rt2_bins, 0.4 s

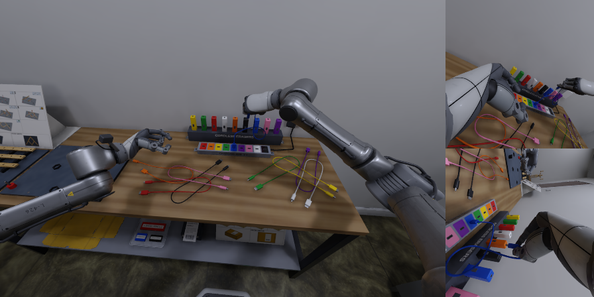R 750 -59 206, 74 13 -66, -11 99 7, 0, tips 17 40 134, 17 61 136, 7 48 67, -11 47 60. L 564 225 180, 24 -91 -34, -97 -26 0, 15, tips 16 -29 122, 18 -73 124, 7 -47 80, -11 -43 71. Base. Head 4 42. Camera 138 7 554, 74 5 -67, 7 -100 0

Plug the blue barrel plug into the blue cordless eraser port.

0 168 98 115 119 132 109 255 128 128 128 128 128 128 128 128 128 128 128 128 128 128 128 128 128 128 219 128 128 128 128 128 128 128 128 128 128 128 128 128 128 128 128 128
